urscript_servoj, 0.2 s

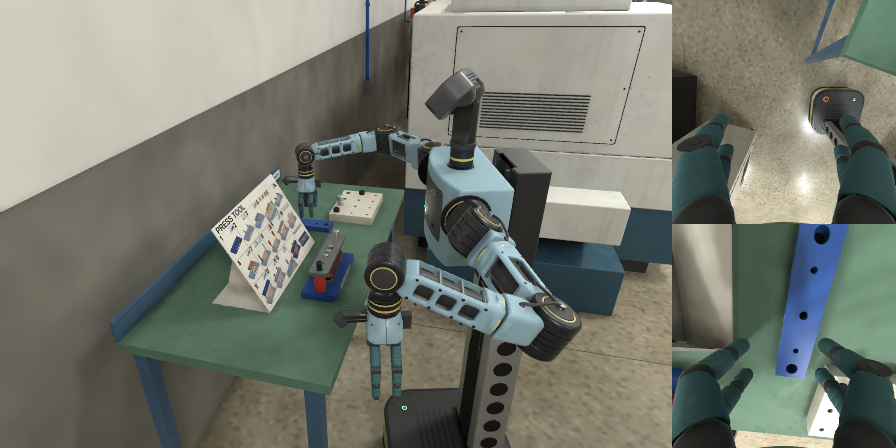R joints 86 71 -92 81 -90 84 -73, 485 -462 953, -1 1 -100, -12 -99 0, 71, tips 19 -43 131, 19 43 131, -19 43 131, -19 -44 131. L joints 122 109 -99 119 -89 113 -79, 299 480 1081, 0 0 -100, 0 -100 0, 112, tips 19 66 131, 19 -66 131, -19 -66 131, -19 66 131. Torso joints 732. Base. Camera 379 1137 1738, 0 -88 -47, -100 1 -3
servoj([1.4945, 1.2475, -1.6142, 1.4173, -1.5704, 1.4611, -1.2793]) # right
rq_move(93) # right
set_thumb([0.019, -0.043, 0.131]) # right
set_index([0.019, 0.043, 0.131]) # right
set_middle([-0.019, 0.043, 0.131]) # right
set_ring([-0.019, -0.044, 0.131]) # right
servoj([2.1226, 1.9102, -1.7331, 2.0764, -1.5533, 1.9720, -1.3865]) # left
rq_move(0) # left
set_thumb([0.019, 0.066, 0.131]) # left
set_index([0.019, -0.066, 0.131]) # left
set_middle([-0.019, -0.066, 0.131]) # left
set_ring([-0.019, 0.066, 0.131]) # left
set_torso([0.732])
set_base([0.000, 0.000, 0.0000])

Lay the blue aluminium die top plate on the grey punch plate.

servoj([1.4380, 1.1225, -1.6207, 1.1447, -1.5545, 1.3912, -1.2747]) # right
rq_move(92) # right
set_thumb([0.019, -0.044, 0.131]) # right
set_index([0.019, 0.044, 0.131]) # right
set_middle([-0.019, 0.044, 0.131]) # right
servoj([2.1228, 1.9113, -1.7326, 2.0768, -1.5531, 1.9733, -1.3869]) # left
set_base([0.000, 0.000, -0.0003])
